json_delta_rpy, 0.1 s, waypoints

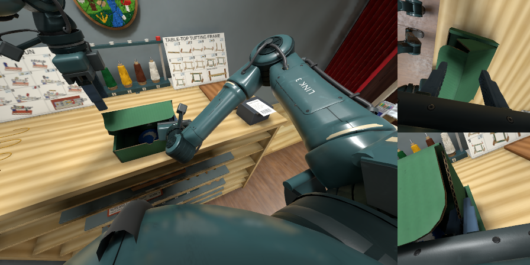R 514 -97 97, 95 -12 -28, -15 -98 -9, 2. L 506 88 232, 2 -2 -100, 100 1 2, 54. Base. Camera 103 -32 429, 65 -28 -71, -39 -92 0

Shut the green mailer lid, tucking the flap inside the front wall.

{"right": {"position": {"x": 0.4, "y": -0.6, "z": -3.1}, "rotation": {"roll": -0.1, "pitch": 1.3, "yaw": -0.4}, "grip": 0.03}, "left": {"position": {"x": 3.2, "y": -17.2, "z": -4.3}, "rotation": {"roll": 0.7, "pitch": 0.9, "yaw": -2.6}}, "base": {"forward": 0.5, "left": 0.5, "turn_left": 0.0}}
